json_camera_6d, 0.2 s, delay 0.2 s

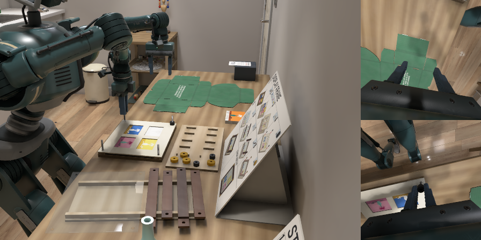R -212 -37 1389, -1 91 40, 17 -40 90, 17. L -82 -201 1541, 0 91 40, -99 -7 16, 67. Base. Camera 588, 0 -92 -40
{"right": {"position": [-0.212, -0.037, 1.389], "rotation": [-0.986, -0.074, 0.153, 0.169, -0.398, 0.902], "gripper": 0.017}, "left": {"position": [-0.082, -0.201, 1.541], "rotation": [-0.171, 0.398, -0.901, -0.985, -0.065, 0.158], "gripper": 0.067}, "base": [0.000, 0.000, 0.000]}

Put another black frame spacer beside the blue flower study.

{"right": {"position": [-0.212, -0.028, 1.393], "rotation": [-0.985, -0.074, 0.154, 0.171, -0.398, 0.902], "gripper": 0.007}, "left": {"position": [-0.082, -0.201, 1.541], "rotation": [-0.171, 0.399, -0.901, -0.985, -0.065, 0.158], "gripper": 0.067}, "base": [0.000, 0.000, 0.000]}
